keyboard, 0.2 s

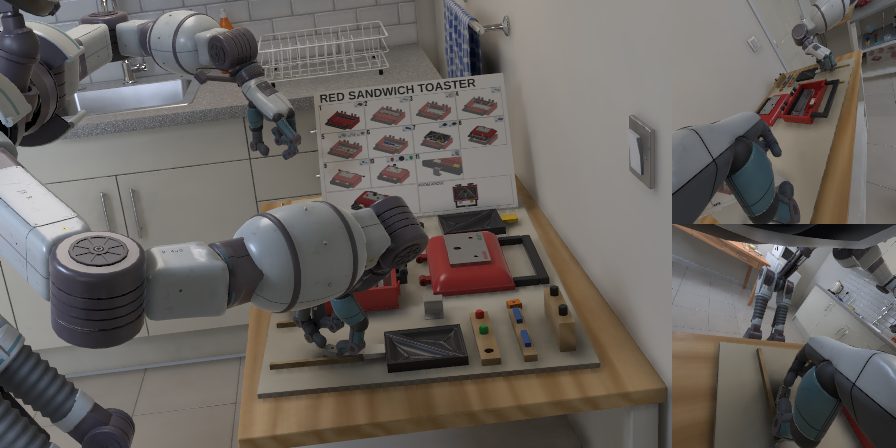R -90 733 1375, -5 100 3, -78 -6 62, 10, tips 24 35 133, 26 78 135, 9 54 88. L -192 574 1957, 0 100 0, -74 0 68, 28, tips 24 -25 134, 24 -92 136, 9 -54 92. Base. Camera 754, -4 35 93, 99 11 0

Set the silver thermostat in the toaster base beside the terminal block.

R> r18 x10 middle 0 0 -2
